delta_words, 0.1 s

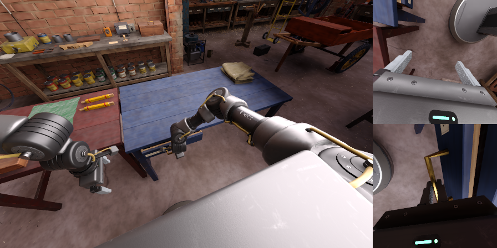R -64 755 377, -11 94 31, -35 -33 88, 12. L -317 512 150, -2 100 5, 37 5 -93, 110. Base. Camera 1457, 0 78 63, 100 0 0

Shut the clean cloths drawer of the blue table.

R left 11 up 1 away 20 tipaway 1 close 11 L left 1 down 1 away 1 tipaway 0 B500500500
